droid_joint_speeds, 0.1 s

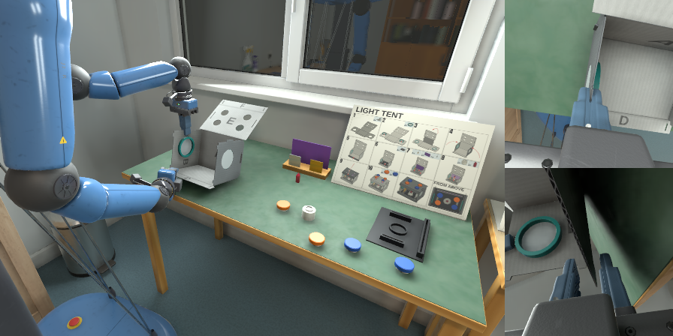R joints -5 -23 82 131 -27 -40, 423 -111 49, 89 41 -21, -25 5 -97, 26. L joints -32 36 63 0 -99 22, 558 -85 164, 0 0 -100, -17 -99 0, 1. Torso joints 707. Base. Camera -257 -683 528, 82 33 -47, 38 -92 2

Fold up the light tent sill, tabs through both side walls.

[-0.02, 0.03, 0.00, -0.01, 0.03, 0.02, 0.72, 0.00, 0.00, 0.00, 0.00, 0.00, 0.00, 1.00, 0.000, 0.000, 0.000, 0.00]
